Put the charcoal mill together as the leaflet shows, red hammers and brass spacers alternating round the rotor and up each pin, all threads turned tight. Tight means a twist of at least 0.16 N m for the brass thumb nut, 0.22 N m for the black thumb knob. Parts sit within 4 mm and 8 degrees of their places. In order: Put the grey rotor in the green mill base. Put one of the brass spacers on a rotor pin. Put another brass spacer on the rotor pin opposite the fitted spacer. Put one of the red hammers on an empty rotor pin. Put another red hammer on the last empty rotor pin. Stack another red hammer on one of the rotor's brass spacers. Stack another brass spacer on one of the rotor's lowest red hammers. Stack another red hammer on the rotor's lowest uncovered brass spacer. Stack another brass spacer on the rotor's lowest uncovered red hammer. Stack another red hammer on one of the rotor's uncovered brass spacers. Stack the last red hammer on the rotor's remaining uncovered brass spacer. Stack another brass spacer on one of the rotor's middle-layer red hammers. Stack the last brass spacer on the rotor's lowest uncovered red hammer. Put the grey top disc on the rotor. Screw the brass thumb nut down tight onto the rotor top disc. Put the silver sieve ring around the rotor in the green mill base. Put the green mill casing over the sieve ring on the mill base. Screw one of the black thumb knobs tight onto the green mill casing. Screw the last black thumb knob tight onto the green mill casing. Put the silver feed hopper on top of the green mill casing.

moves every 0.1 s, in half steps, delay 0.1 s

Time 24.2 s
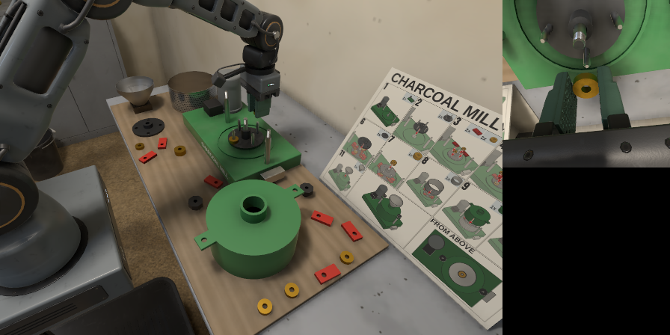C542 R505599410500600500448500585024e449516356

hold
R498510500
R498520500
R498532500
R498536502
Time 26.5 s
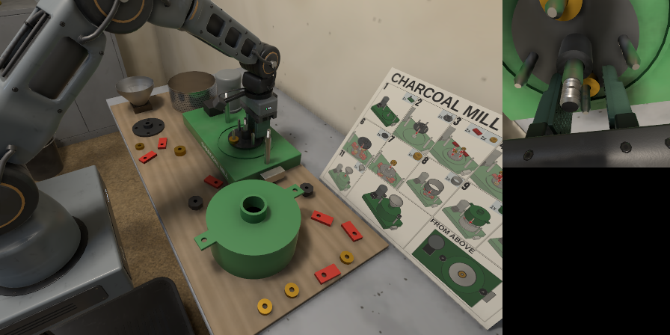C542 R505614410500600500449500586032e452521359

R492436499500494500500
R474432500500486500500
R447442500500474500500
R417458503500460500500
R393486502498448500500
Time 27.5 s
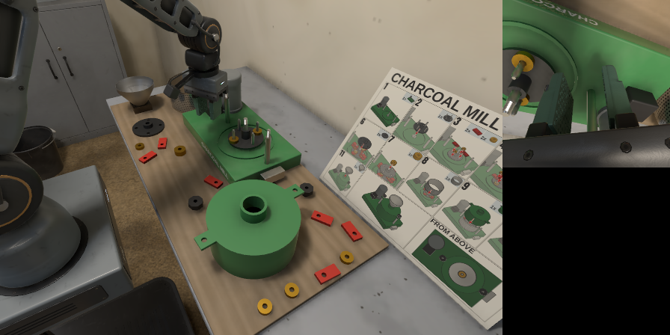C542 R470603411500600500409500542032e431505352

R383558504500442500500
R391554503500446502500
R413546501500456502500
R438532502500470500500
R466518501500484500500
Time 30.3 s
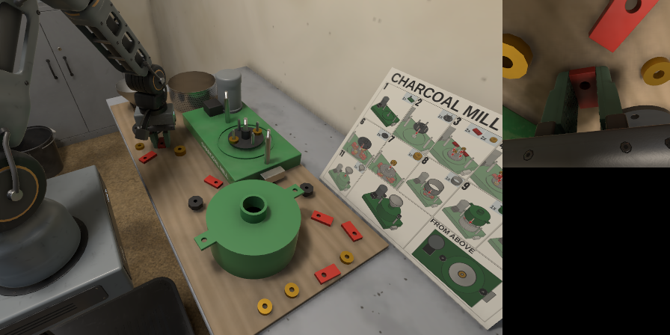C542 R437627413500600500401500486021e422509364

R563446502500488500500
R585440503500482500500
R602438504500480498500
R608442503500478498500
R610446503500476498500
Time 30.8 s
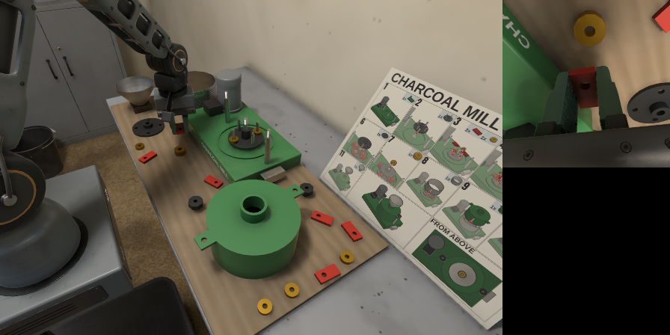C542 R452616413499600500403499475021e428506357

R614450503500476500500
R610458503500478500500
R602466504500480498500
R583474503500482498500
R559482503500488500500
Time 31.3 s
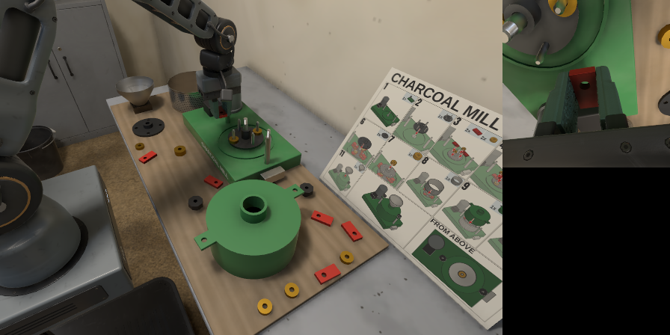C542 R483602414500600500411500454021e438509355

R533490501500492500500
R512496500
R502500500
hold
hold
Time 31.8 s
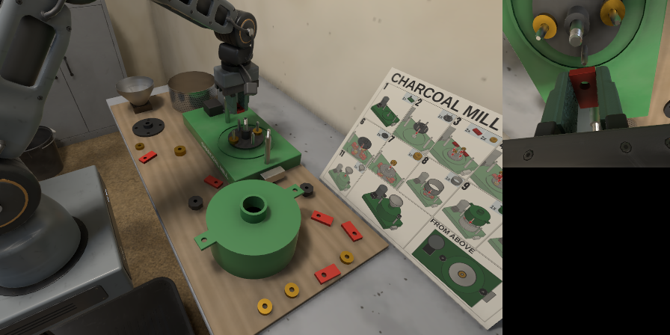C542 R491600414500600500414500448021e442512356

R500510500
R500520500
R502530500
R502534500
R500538500
R500536500
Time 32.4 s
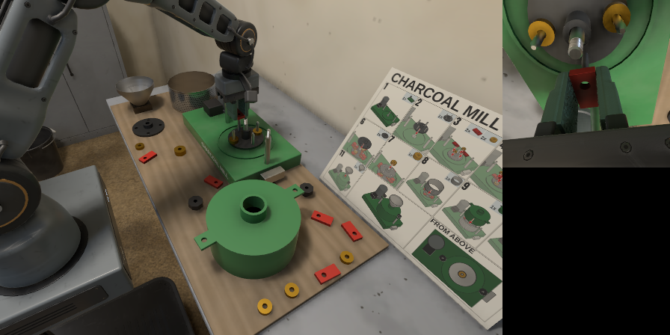C542 R491605414500600500414500448021e443514358

R500538500
R500536500
R500526500
R500516500
hold
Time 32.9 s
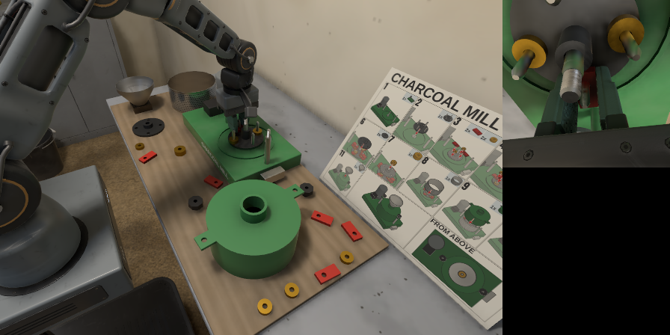C542 R491614414500600500414500448021e445517360

hold
hold
R500500500500500500510
hold
hold
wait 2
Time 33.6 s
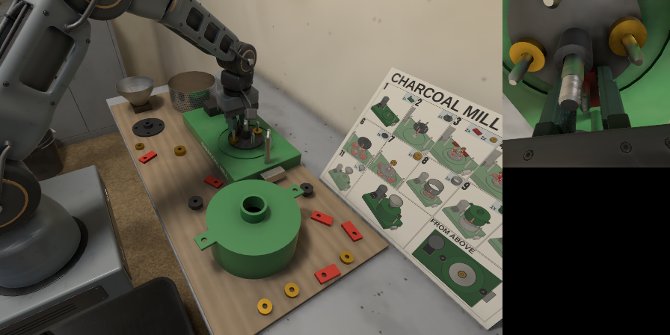C542 R491615414500600500414500448028e446517361

hold
R500494500
R500484500
R500466500
R498446498
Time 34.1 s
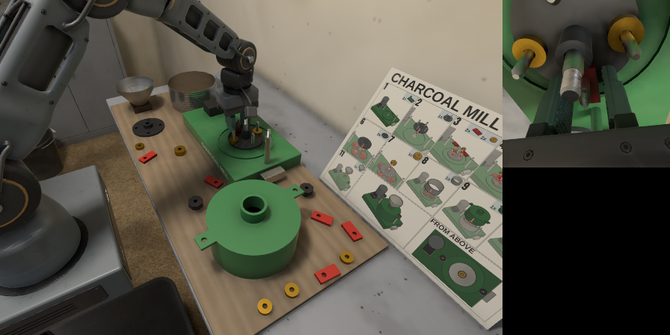C542 R491613414500600500414500448031e445517360

R485444496500508500500
R464454489500520500500
R434482482500534500500
R405508474500550500500
R386530467500562500500
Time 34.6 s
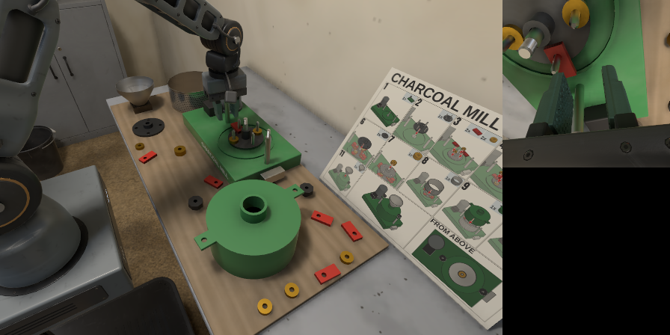C542 R482603412500600500406500465031e438509355

R375540465500568500500
R373542463500570502500
R373542463500570502500
R375542465500570502500
R379540466500566502500
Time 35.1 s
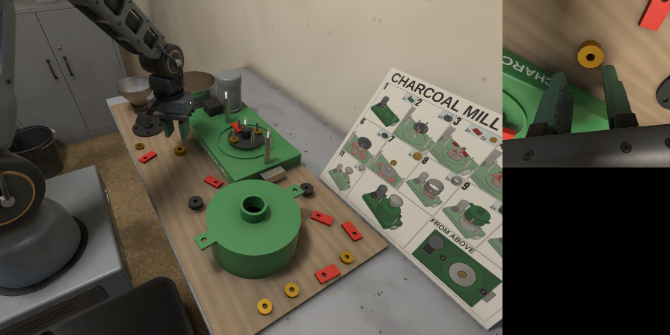C542 R452612404501600500402500519031e425502350

R403534473500554502500
R432526480500538502500
R460516490500522502500
R483506497
hold
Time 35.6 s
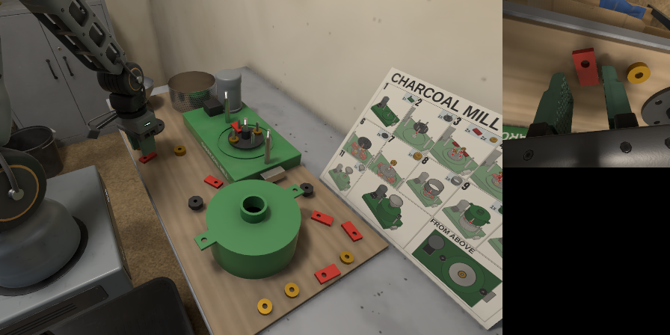C542 R430620397500600500418500558031e417500350

hold
hold
hold
R500510500
R502522500
R502534500498502500500
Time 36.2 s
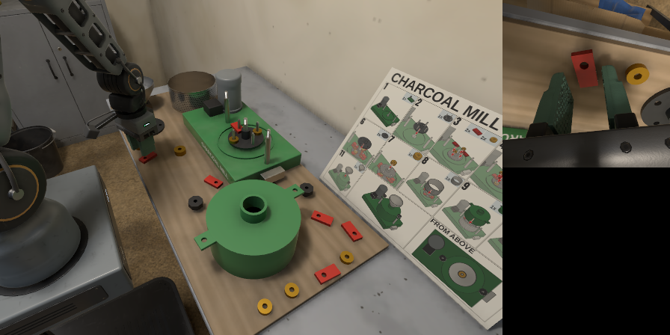C542 R430621397500600500419500558031e417501350

R502536502
R500528502
R500516500
hold
hold
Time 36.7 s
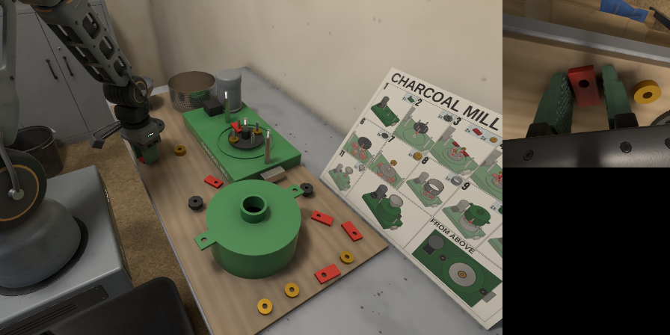C542 R430628398500600499419500559031e419504357

hold
R500500500500500500468
hold
hold
hold
hold
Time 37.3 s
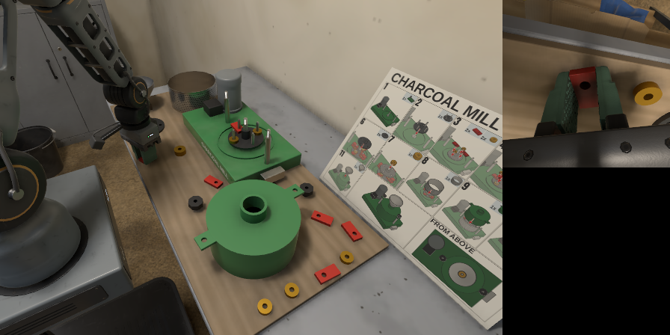C542 R430628397500600500419500559021e419504357

hold
R502496500
R502486500
R514472500500512500500
R536456498500528500500
R565446500500550500500
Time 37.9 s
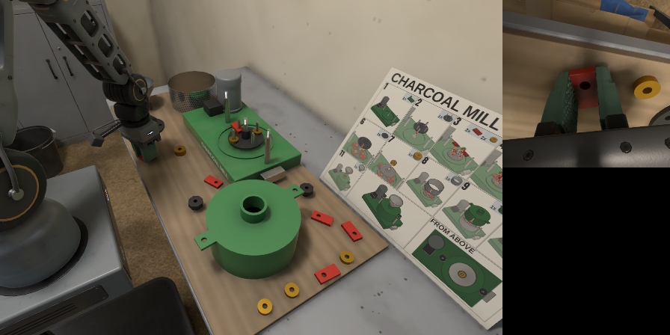C542 R431626397500600500421500561021e419503355

R591446498500572500500
R611448499500588498500
R621448499500594498500
R623448499500596498500
R625450499500598500500
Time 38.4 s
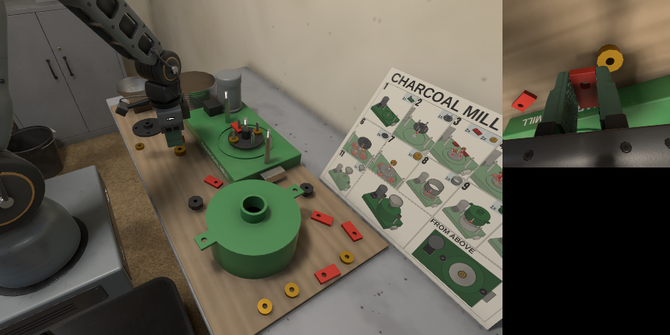C542 R455612397500600500474500596021e425500346

R625452499500598500500
R628454500500600498500
R621464499500594498500
R613476499500590498500
R595490499500574500500
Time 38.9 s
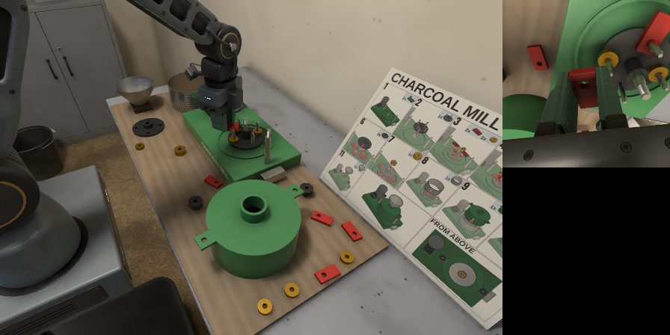C542 R487600397500600500557500582021e436504346

R567502500500552500500
R538506500500530498500
R514504502500512498500
R502500502
hold
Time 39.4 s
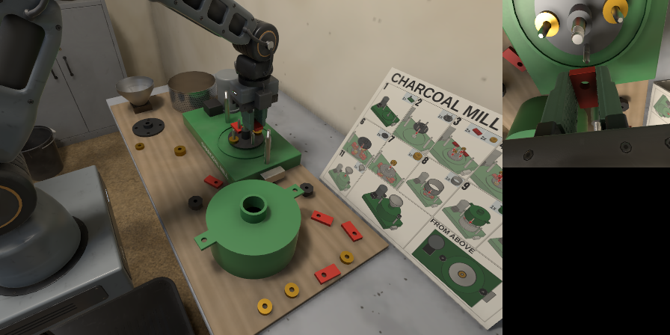C542 R502599396500600500586500551021e445509348

hold
R500510500500502500500
R500520502
R500532502
R500536502500502500500
R500538500
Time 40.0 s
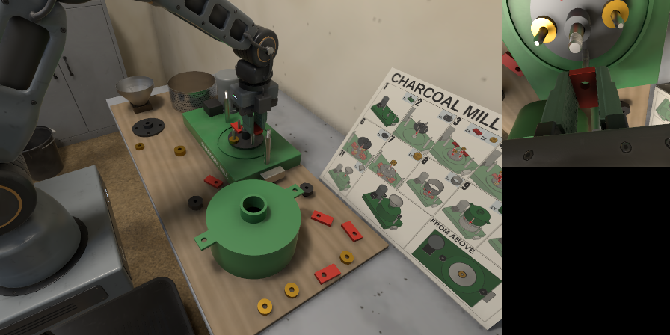C542 R502603397500600500586500551021e446510349

R500536502
R500536500
R500536500
R500526500
R500516500
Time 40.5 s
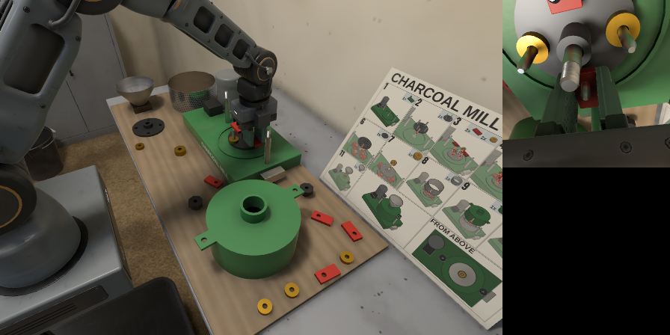C542 R502613397500600500587500550021e449513352

hold
hold
hold
R500500500500500500510
hold
hold
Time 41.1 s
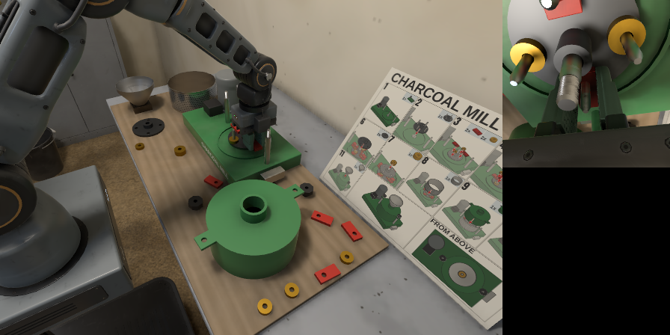C542 R502615397500600500587500550021e450514352

hold
R500494500
R500484500
R498468500
R498450500
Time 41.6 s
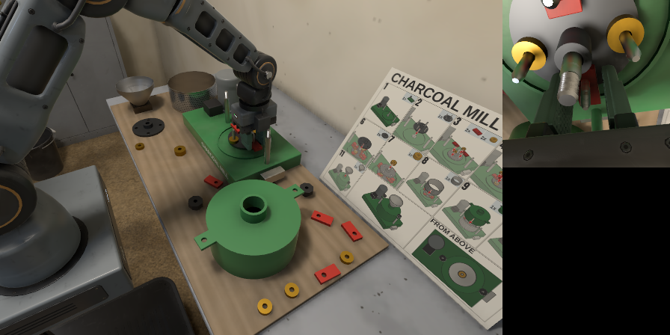C542 R502614397500600500587500550031e449514352

R489446494500494500500
R473458484500488500500
R450484467500478500500
R424510453500466500500
R408534443500460500500
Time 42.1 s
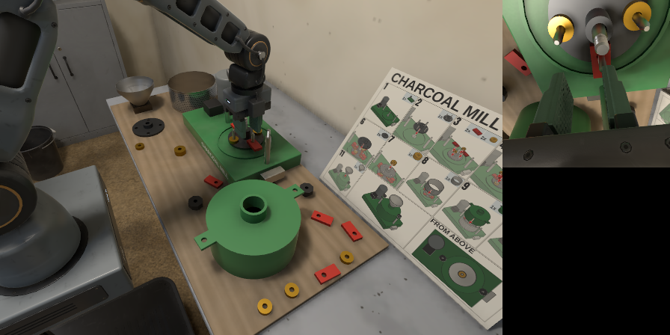C542 R497603394500600500582500557031e442507347

R402546440498458500500
R415552448498462500500
R437554461500472502500
R462548476500482502500
R482536489
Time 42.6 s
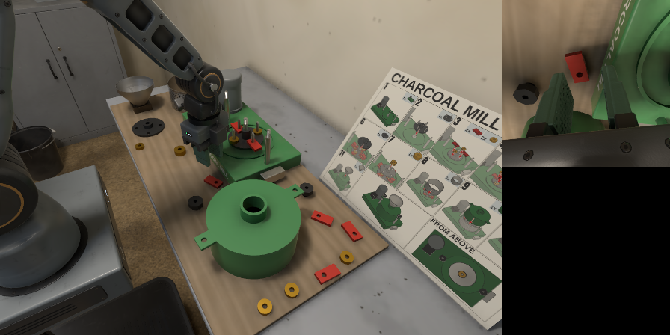C542 R475615380501600500559499581031e434501341

R495522497
hold
hold
hold
hold
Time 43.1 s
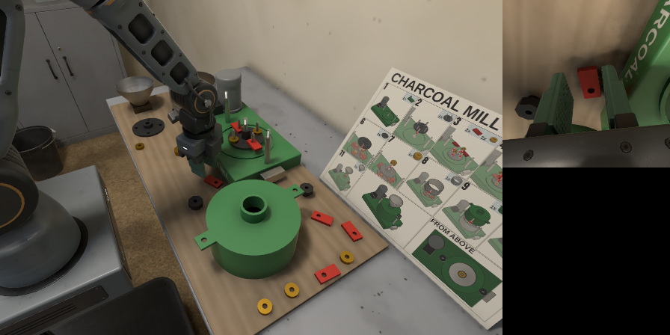C542 R472620379500600500556500583031e435502343

R500510502
R500520502
R500532500500502500500
R500536500
R500530500
R500516502
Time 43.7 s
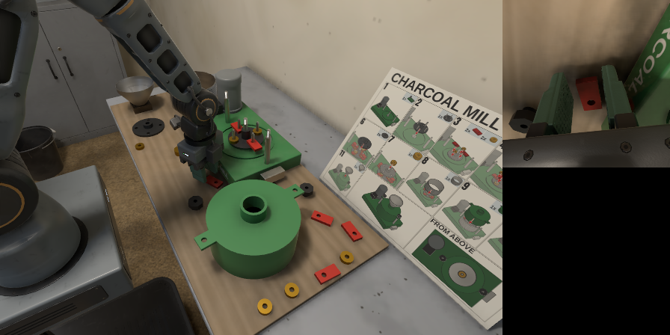C542 R473625379500600500557500582031e439505346

R500506500
hold
hold
hold
R500500500500500500468
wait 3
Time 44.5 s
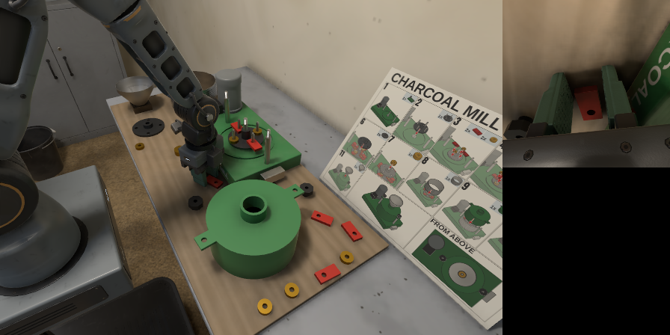C542 R473628379500600500557500582031e440506348

hold
hold
hold
hold
R500494500
R500484498
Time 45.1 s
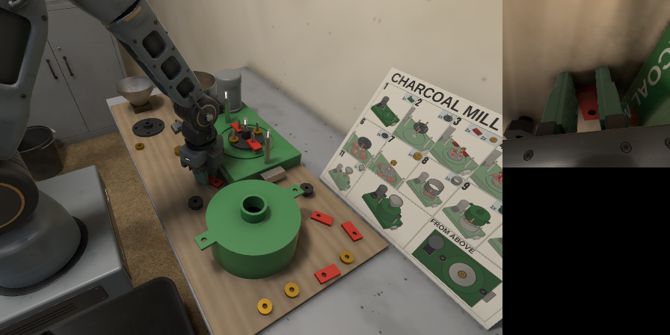C542 R473628379500600500557500582021e440506348

R500468500500498500500
R503450504500492500500
R508438513500476500500
R514434526500452500500
R520436539498428500500
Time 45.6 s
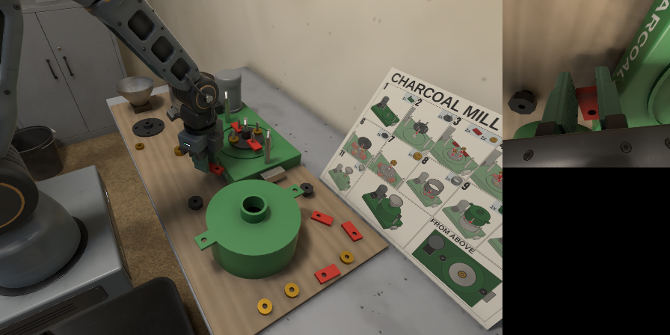C542 R474617381500600500546500589021e435502343

R526440551498408500500
R529444554500400500500
R530450552500402500500
R525460543500420500500
R517474532500442500500
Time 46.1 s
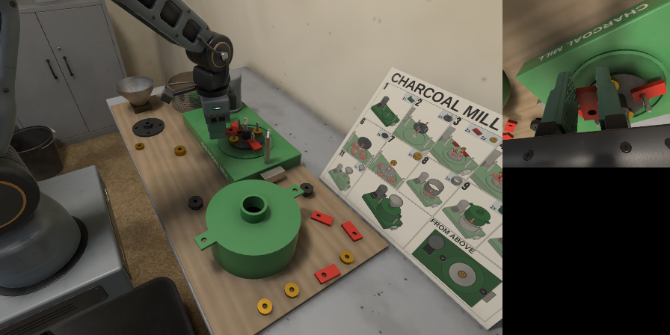C542 R480603392500600500475500597021e433501343

R509486517500466500500
hold
hold
R500500500
hold
R500506500
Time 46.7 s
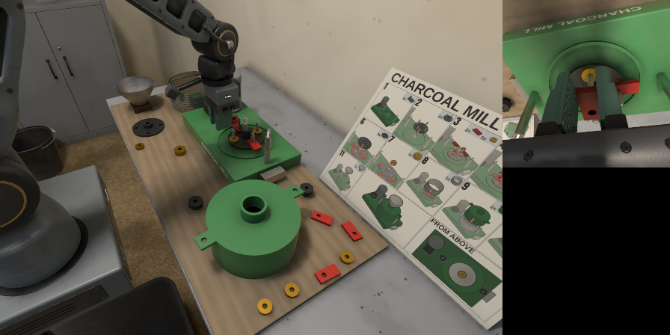C542 R482600397500600500449500586021e434502345

R500518500
R500530498
R498536498
R498540498
R500542500
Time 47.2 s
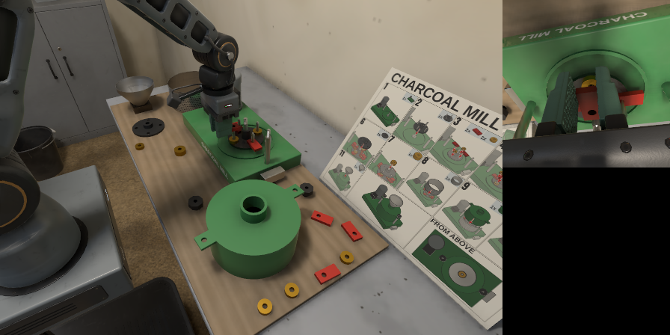C542 R482605396500600500449500586021e436504347

R502536500
R500524500
R500512500
hold
R500502500
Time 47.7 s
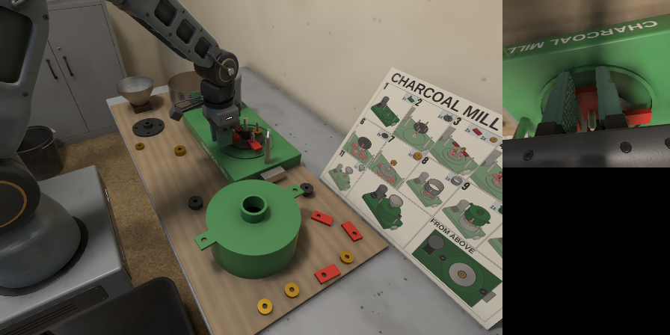C542 R482613396500600500449500586021e439506350

hold
hold
R500502500500500500514
hold
hold
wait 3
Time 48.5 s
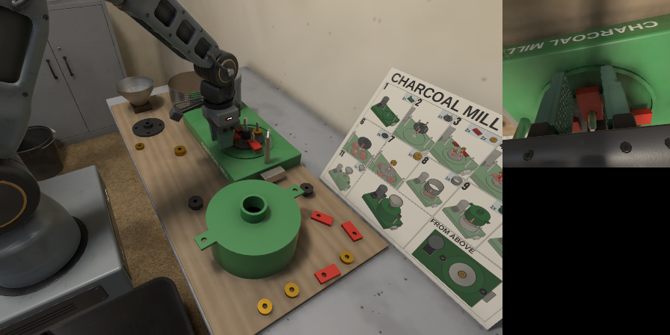C542 R482613396500600500449500586034e439506350

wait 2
R500494500
R500482500
R492470501
R480462503
R453470509
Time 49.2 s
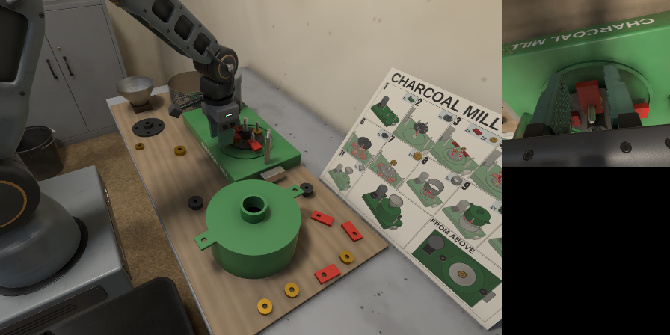C542 R482610397500600500449500586035e437505348

R418490517
R389510525
R373524528500498500500
R367532529
R365536529
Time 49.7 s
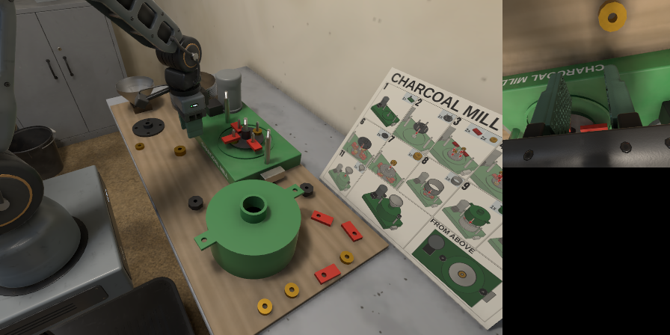C542 R459608402501600500448501586035e427501348

R369538529
R375540528
R394536523
R427526515
R459516508
